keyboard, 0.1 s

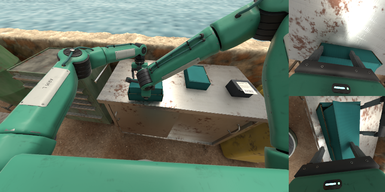R 14 438 425, 3 86 51, 5 -51 86, 87. L -33 472 583, -1 98 -20, 100 0 -6, 90. Base. Head 3 49. Camera 1435, 0 76 66, 100 0 0

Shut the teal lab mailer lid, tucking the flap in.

R> f6 s1 L> s1
